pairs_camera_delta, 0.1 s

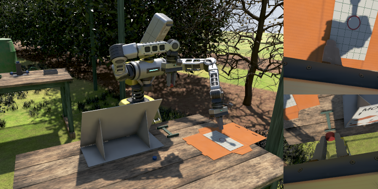R 162 -60 1195, 0 95 32, -87 15 -47, 20. L 485 202 1317, 15 99 0, -90 14 -42, 0. Base. Camera 647, 1 -95 -32

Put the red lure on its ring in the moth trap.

R: position x=+0 y=+0 z=+0 grip=-2 | L: position x=-34 y=+1 z=+12 rotation rx=+1.5 ry=-0.2 rz=+0.9 | base forward=+0 left=+0 turn_left=+0.0
